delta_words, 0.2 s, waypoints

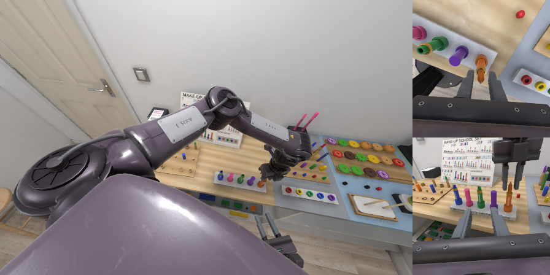R 221 626 75, -17 22 96, 99 0 17, 33. L 288 649 245, -1 100 -1, 99 1 16, 26. Base. Head 34 53. Camera 769, 0 80 60, 100 0 0

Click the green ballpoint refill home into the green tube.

R right 0 tipaway 0 L right 1 up 14 tipright 1 B500500500 E498500
